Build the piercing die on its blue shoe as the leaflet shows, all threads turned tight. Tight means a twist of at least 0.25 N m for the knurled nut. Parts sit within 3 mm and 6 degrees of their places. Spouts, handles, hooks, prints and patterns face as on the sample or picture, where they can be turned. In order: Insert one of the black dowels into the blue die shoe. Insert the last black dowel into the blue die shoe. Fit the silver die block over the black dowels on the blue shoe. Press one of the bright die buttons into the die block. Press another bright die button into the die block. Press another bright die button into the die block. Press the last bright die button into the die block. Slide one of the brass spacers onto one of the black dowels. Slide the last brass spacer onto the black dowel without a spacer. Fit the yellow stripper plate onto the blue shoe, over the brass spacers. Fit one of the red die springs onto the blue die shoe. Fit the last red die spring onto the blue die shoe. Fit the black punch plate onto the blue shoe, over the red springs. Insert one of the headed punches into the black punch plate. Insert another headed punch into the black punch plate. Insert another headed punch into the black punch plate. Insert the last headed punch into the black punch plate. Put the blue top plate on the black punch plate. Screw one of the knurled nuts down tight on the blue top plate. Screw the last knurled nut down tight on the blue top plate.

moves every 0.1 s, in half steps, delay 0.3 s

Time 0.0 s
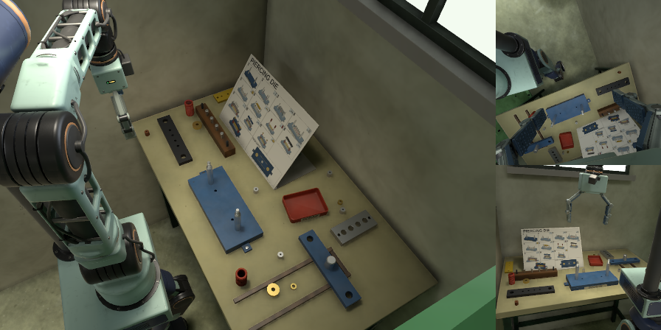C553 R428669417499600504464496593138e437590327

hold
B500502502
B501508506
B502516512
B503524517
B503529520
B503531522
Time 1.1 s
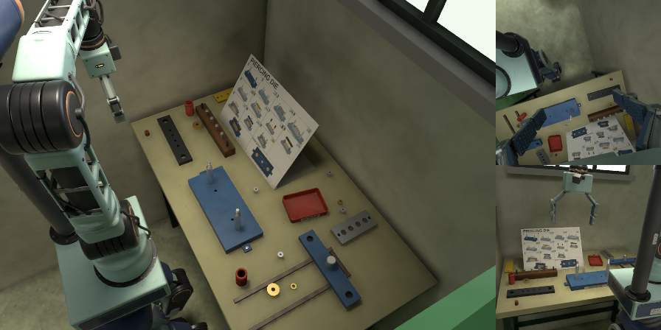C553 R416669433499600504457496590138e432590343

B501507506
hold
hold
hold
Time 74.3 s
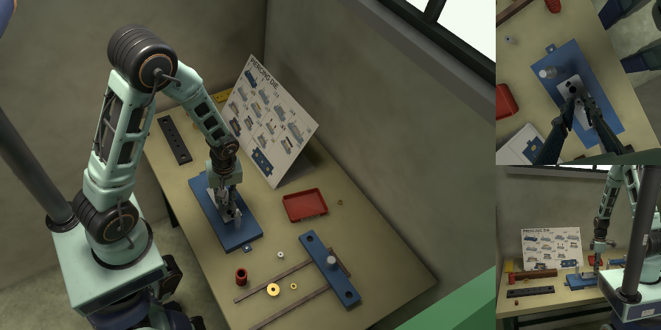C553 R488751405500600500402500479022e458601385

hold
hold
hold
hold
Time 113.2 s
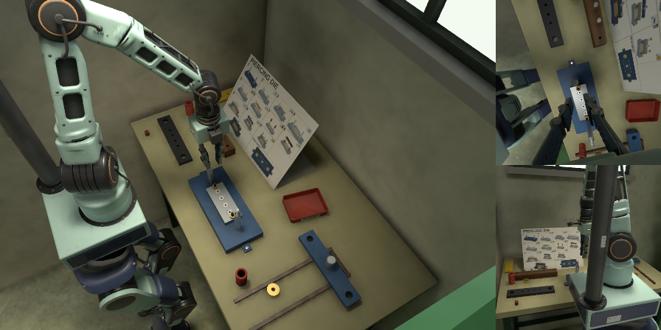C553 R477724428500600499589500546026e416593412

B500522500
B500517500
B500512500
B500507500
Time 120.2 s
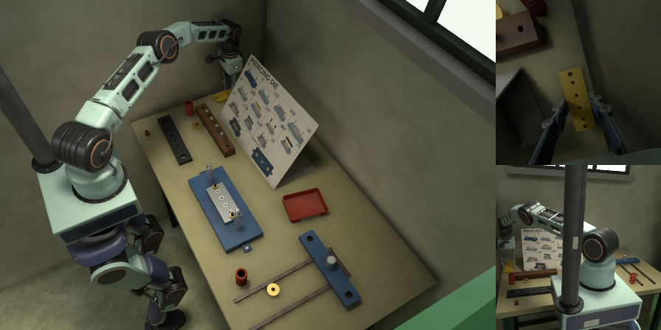C553 R490766548500600499454501589047e440664482

R476398476500502500500
R458406463500504500500
R441422451500506500500
R435438439499510502500
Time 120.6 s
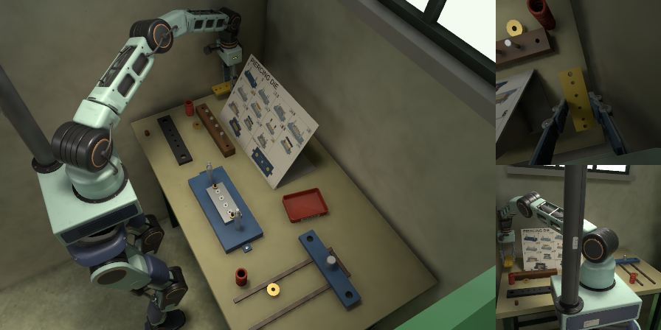C553 R488750546500600500454500589047e435649480

R436448431497514500500
R443454421497520500500
R452460412499526502500
R465464407499530502500
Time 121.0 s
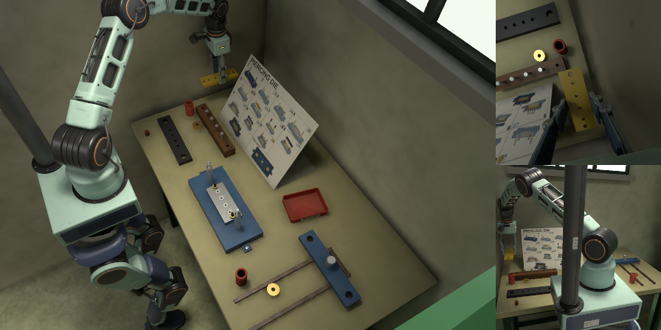C553 R476734534500600500460500592047e422626471

R475468404499534502500
R481470401497536500500e469450444
R489474401497536500500
R494476408499536502500
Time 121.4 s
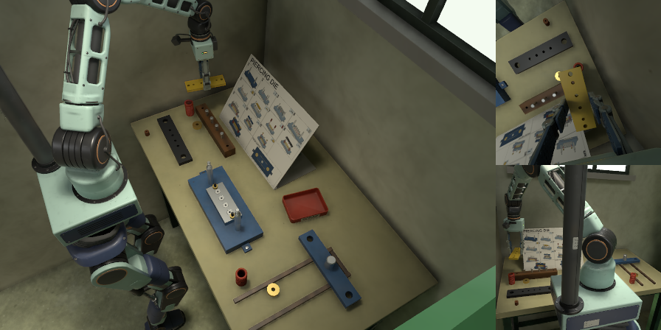C553 R466727515500600501479499598047e413610457

R501478408499538502500
R506480409498536499500
R507482410498536499500
R511484408499536502500
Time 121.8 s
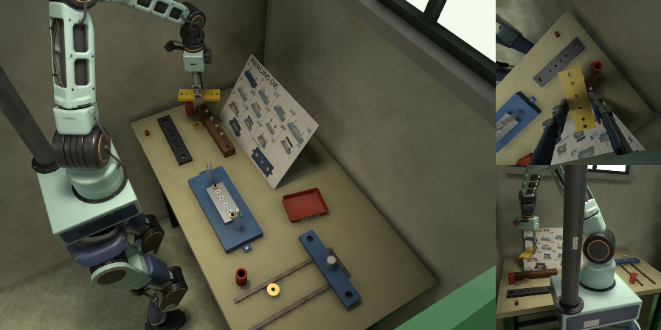C553 R464722493500600501508499600047e409601444

R515484406499536502500
R518486408498538499500
R518486408498538499500e500484451
R522488406497536500500e502488455
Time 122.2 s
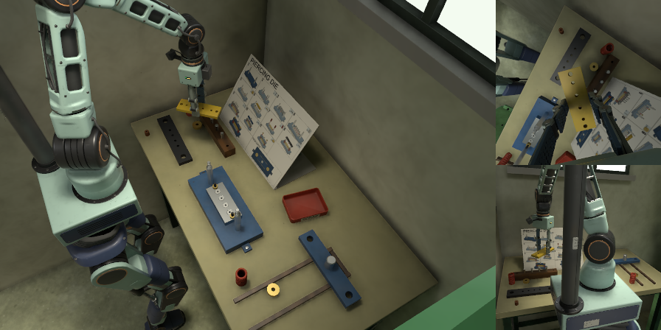C553 R466719473499600501535500594047e409595431

R525488402497536500500
R529490400500534500500
R533492398500534500500
R534498399498534499500
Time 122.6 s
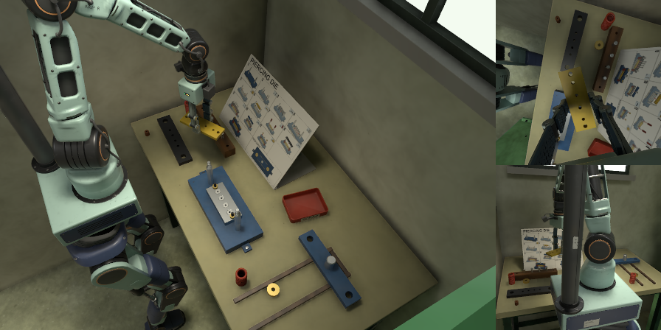C553 R470717452500600500560500580047e410592419

R536504401498532499500
R539516403498528499500
R538534412497524500500
R531560431497518500500
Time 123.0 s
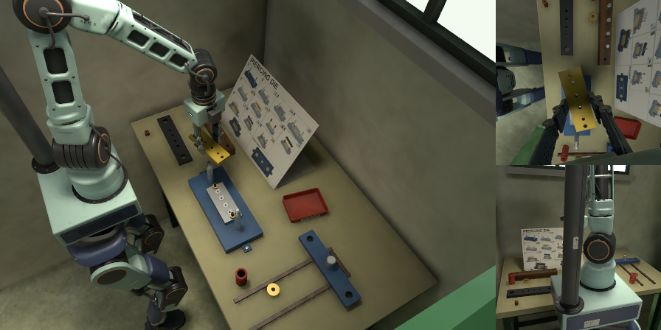C553 R477717430500600501579500561047e412591413

R522580452498512499500
R512578472498506499500
R504564488498502499500
R501546498
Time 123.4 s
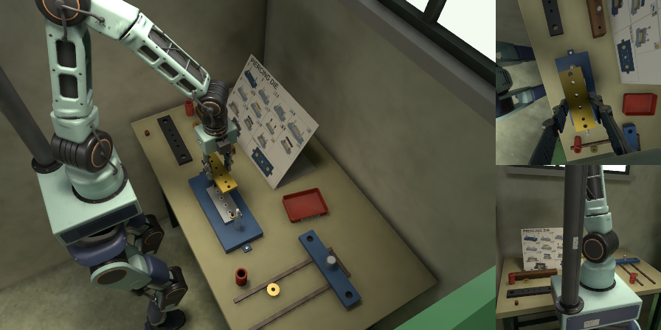C553 R484727413499600501588500548047e426597427

R499532502
R499518502
R500510500
hold
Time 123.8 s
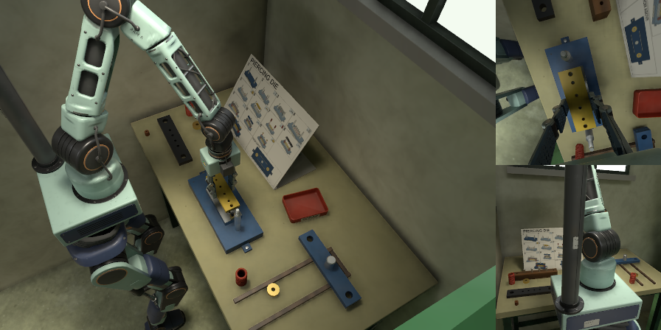C553 R486741410500600500589500546047e437602431

R500500500
hold
hold
hold
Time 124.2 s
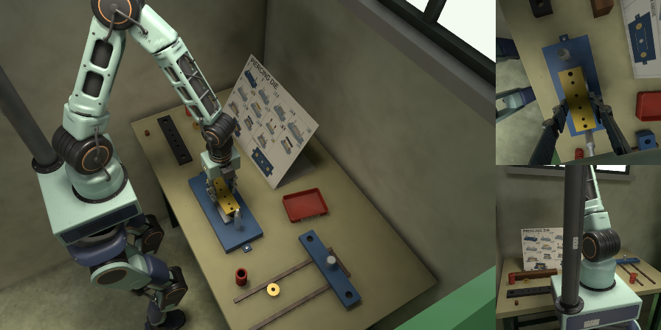C553 R486744410500600500589500546047e439603432

R499502502
R500508503
R500512500
R501510498
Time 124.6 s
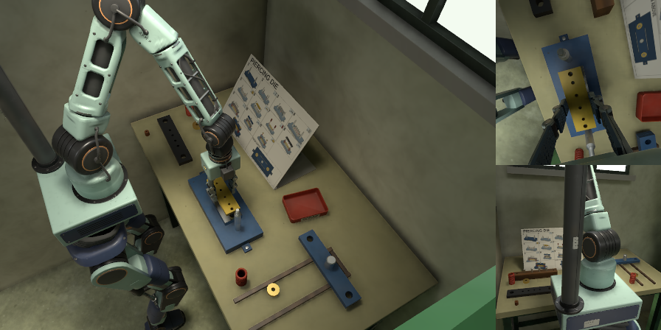C553 R485745410500600500589500546047e439603432

R500508500
R500506500
R498508499
R498510499
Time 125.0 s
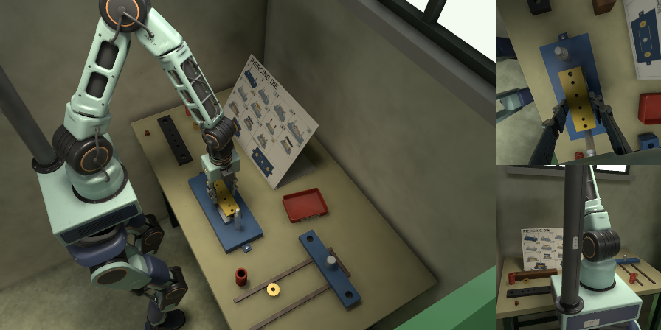C553 R486748410500600500589500546047e442605432

hold
R499506502
hold
hold
